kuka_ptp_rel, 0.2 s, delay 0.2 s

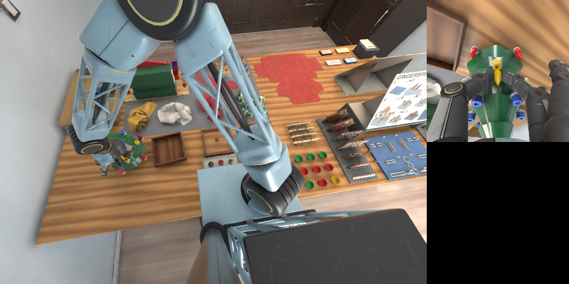R joints -36 36 40 115 -52 35 -6, 319 584 959, 15 15 -98, -48 88 6, 9, tips 0 -18 176, 30 100 175, 0 15 178, -30 94 176. Torso joints 525. Base. Camera 1 194 1655, 43 -7 -90, -15 -99 0

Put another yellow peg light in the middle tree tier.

PTP_REL {A1 -0.66, A2 0.55, A3 -0.78, A4 0.05, A5 -0.82, A6 -0.60, A7 0.82}
GRIP(0.0)
